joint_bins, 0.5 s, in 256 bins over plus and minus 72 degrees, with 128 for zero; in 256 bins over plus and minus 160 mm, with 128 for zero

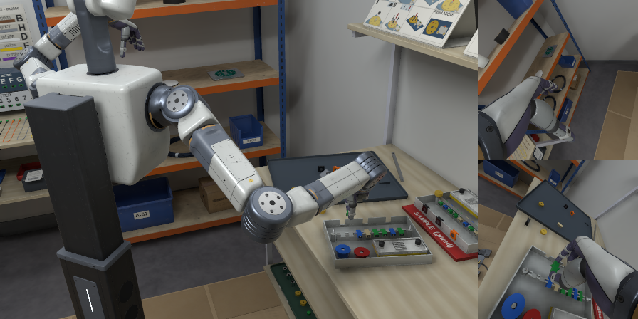R joints -45 48 53 95 92 -68 -55, 295 -598 91, 1 1 -100, 93 37 1, 13, tips 15 27 124, 15 65 124, 6 45 62, -10 43 56, -22 41 51. L joints 96 57 -58 103 75 -98 40, 551 297 465, 0 0 -100, -100 0 0, 96, tips 15 12 123, 21 -106 124, 4 -106 125, -13 -107 122, -28 -104 102. Torso joints 766. Base. Camera -817 -796 814, 81 40 -44, 41 -91 -6

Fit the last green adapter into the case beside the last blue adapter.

130 125 122 120 130 130 114 0 128 128 128 128 128 128 128 128 128 128 128 128 128 128 128 128 128 128 128 128 128 128 255 128 128 128 128 128 128 128 128 128 128 128 128 128 128 128 128 128 128 128
